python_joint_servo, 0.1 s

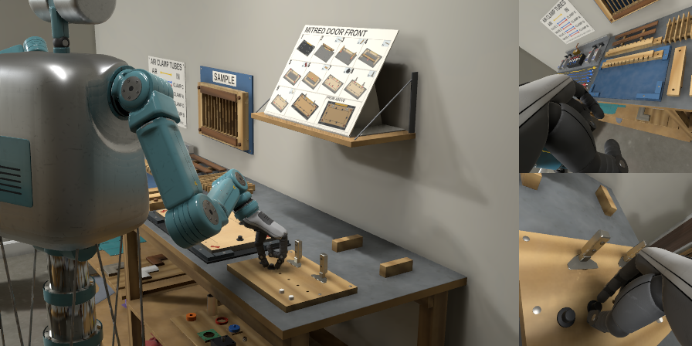R joints -19 34 -3 123 -7 -100 95, 273 -428 15, 0 -1 -100, 18 -98 0, 7, tips 16 31 124, 15 61 126, 7 44 75. L joints 23 80 -3 136 62 -93 62, 382 382 316, 0 0 -100, -94 -34 0, 21, tips 16 -22 106, 17 -72 108, 7 -44 74. Torso joints 421. Base. Camera -1090 -1182 656, 84 49 -25, 50 -87 0
right.servo_j([-0.331, 0.595, -0.051, 2.145, -0.125, -1.737, 1.649])
right.gripper.move(0.007)
right.move_thumb(0.016, 0.031, 0.124)
right.move_index(0.015, 0.061, 0.126)
right.move_middle(0.007, 0.044, 0.075)
left.servo_j([0.410, 1.403, -0.044, 2.367, 1.090, -1.629, 1.081])
left.gripper.move(0.021)
left.move_thumb(0.016, -0.022, 0.106)
left.move_index(0.017, -0.072, 0.108)
left.move_middle(0.007, -0.044, 0.074)
torso.move(0.421)
base.move(0.000, 0.000, 0.000)

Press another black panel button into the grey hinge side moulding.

right.servo_j([-0.332, 0.595, -0.050, 2.146, -0.123, -1.735, 1.650])
right.gripper.move(0.002)
right.move_thumb(0.016, 0.033, 0.124)
right.move_index(0.016, 0.057, 0.125)
left.servo_j([0.411, 1.402, -0.045, 2.367, 1.090, -1.629, 1.081])
left.move_index(0.016, -0.072, 0.108)
